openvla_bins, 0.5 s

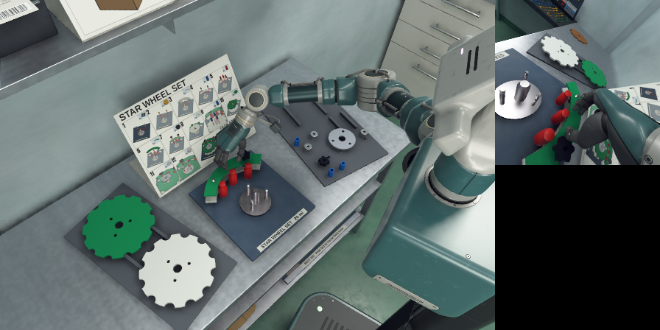R -49 -14 1185, -5 62 79, -77 48 -42, 35, tips 21 26 124, 24 76 126, 6 75 126, -10 40 66, -22 39 59. Base. Camera 1812, 1 -59 -80

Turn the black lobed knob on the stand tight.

143 113 139 128 128 128 112 124 122 128 128 128 128 128 128 128 128 128 128 128 128 128 128 128 128
